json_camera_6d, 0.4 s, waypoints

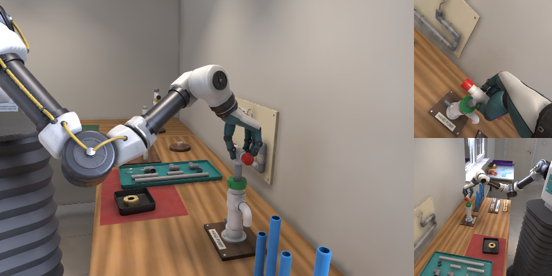R 87 43 832, -2 96 28, 88 -11 45, 16, tips 16 29 123, 21 61 125, 1 59 124, -13 59 121, -27 57 109. Base. Camera 1313, 3 -97 -26
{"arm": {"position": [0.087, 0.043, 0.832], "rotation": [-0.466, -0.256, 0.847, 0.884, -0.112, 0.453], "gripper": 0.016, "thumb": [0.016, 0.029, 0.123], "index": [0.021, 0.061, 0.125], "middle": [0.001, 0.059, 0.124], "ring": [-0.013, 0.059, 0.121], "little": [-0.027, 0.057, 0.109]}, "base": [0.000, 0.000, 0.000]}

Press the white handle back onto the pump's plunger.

{"arm": {"position": [0.086, 0.046, 0.831], "rotation": [-0.462, -0.259, 0.848, 0.886, -0.093, 0.454], "gripper": 0.001, "thumb": [0.024, 0.085, 0.085], "index": [0.019, 0.028, 0.107], "middle": [0.004, 0.043, 0.117], "ring": [-0.012, 0.052, 0.118], "little": [-0.027, 0.057, 0.109]}, "base": [0.000, 0.000, 0.000]}
